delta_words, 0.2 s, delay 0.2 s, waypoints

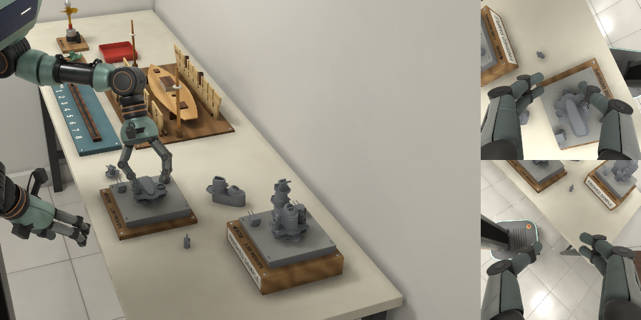R -325 821 1083, 38 79 48, 91 -23 -34, 57, tips 0 -38 145, 12 37 147, -12 37 147. L -209 909 1422, 20 88 -43, -97 25 6, 53, tips 0 36 146, 12 -34 146, -12 -34 147. Base. Camera 1041, 0 52 86, 100 -1 0

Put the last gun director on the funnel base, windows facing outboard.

R right 1 tipaway 0 open 1t500500500i500500500m500500500 L right 63 down 6 near 64 tipnear 7 cw 12 tipleft 1 open 1t500500500i500499500m500500500 B500500500
